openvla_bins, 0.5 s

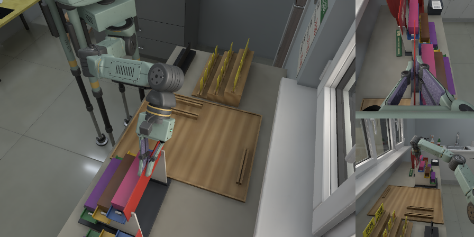R -84 134 704, -22 96 18, -94 -26 22, 2. Base. Camera 897, 0 -64 -76

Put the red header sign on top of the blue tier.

128 134 135 127 127 129 1 128 128 128
